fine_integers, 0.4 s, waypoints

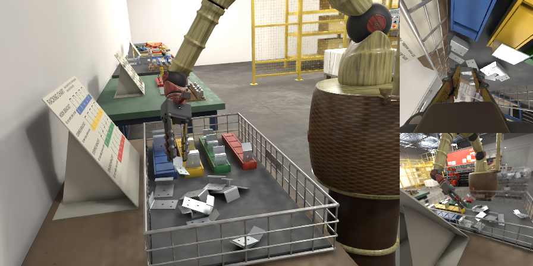R 597 300 119, -20 68 -71, -73 -59 -35, 31. Base. Camera 264 1210 500, 26 -91 -31, -97 -25 -6
59699,30023,11933,-22801,9012,6313,3091,0,0,0

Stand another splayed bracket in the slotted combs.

58329,21498,15715,-23968,1451,3677,49,13,-4,1
